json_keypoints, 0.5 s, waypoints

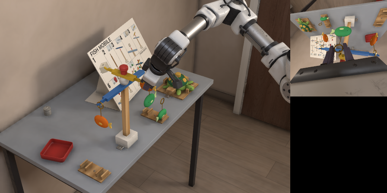R 723 107 321, 42 -37 -83, 17 93 -33, 29. Base. Camera 284 1144 1040, 33 -75 -57, -92 -40 0
{"arm": {"points": [672.7, 151.3, 420.5, 719.1, 84.7, 328.9, 727.2, 130.0, 313.0]}, "base": [0.0, 0.0, 0.000]}

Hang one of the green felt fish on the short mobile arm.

{"arm": {"points": [695.5, 145.5, 420.2, 742.1, 82.2, 326.9, 749.4, 123.1, 313.1]}}
